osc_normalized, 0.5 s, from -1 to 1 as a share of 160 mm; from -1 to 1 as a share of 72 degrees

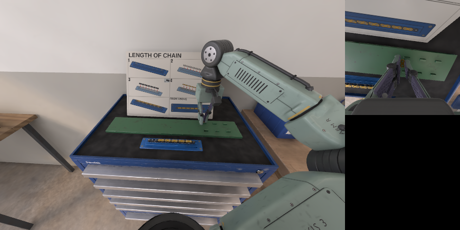R 620 -140 47, 0 0 -100, 4 -100 0, 9. Base. Head -1 37. Camera 243 -2 353, 80 -2 -60, -2 -100 0

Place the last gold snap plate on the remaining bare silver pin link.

[-0.221, 0.486, 0.066, 0.011, 0.019, 0.449, 1.00, 0.000, 0.000, 0.000, 0.000, 0.000]
